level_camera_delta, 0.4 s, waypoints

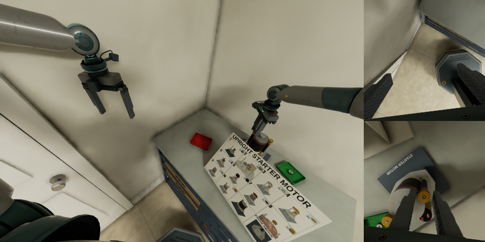R 448 544 502, 0 100 0, 7 0 100, 32. L -274 321 399, 0 100 0, 98 0 -21, 128. Base. Camera 1611, 0 68 73, 100 0 0

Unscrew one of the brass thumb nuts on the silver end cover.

R500500500500576500468 L500500500 B500500500
